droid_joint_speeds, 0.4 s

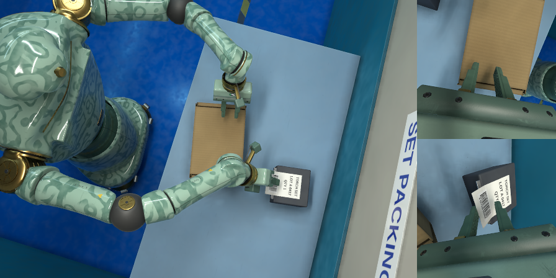R joints 113 10 -122 59 -113 50 -45, 769 -102 99, 64 4 -76, 76 6 64, 32. L joints 82 25 -54 82 117 -109 2, 600 80 128, 5 -46 -89, -99 -13 0, 30. Torso joints 225. Base. Camera 608 -219 1241, -5 18 -98, 98 21 -1

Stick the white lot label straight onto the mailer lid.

[0.02, 0.00, 0.01, -0.01, 0.03, 0.02, -0.04, 1.00, 0.00, 0.00, 0.00, 0.00, 0.00, 0.00, 0.00, 0.73, 0.000, 0.000, 0.000, 0.000]
